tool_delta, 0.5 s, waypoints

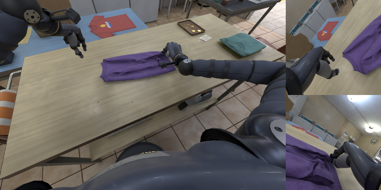R 131 412 554, -22 74 63, -7 -66 75, 0, tips 15 44 124, 26 51 126, 6 46 122, -10 42 57, -22 41 52. L -263 294 408, 0 100 0, -2 0 -100, 18, tips 15 -24 125, 15 -70 126, 7 -44 75, -10 -40 66, -22 -39 60. Base. Head -15 58. Camera 1296, 0 85 53, 100 0 0

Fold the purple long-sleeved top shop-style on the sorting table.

R500500500500500500522t500484500i498513499m501518503r500498507l500498506 L500500500500500500501t500500500i500500500m500500500r500500500l500500500 B500500500
